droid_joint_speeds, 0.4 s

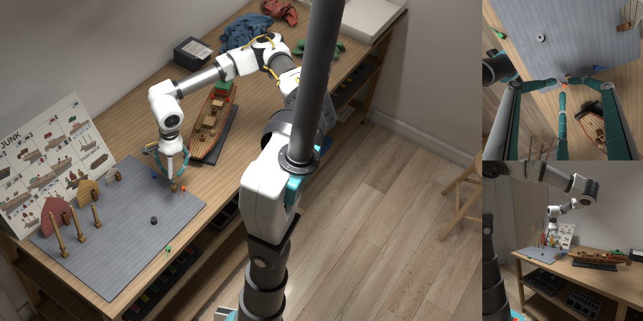R joints 64 52 -86 104 -110 78 -66, 434 -195 119, 0 -1 -100, 50 -87 1, 28, tips 0 -21 199, 18 10 199, -18 10 199. Torso joints 522. Base. Camera -233 734 1524, 27 -59 -76, -89 -46 5

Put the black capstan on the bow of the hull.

[-0.11, -0.55, -0.05, -0.26, -0.19, 0.01, 0.27, 0.84, 0.000, 0.000, 0.000, 0.000, 0.000, 0.000, 0.000, 0.000, 0.000, 0.000, 0.000, 0.000, 0.000]
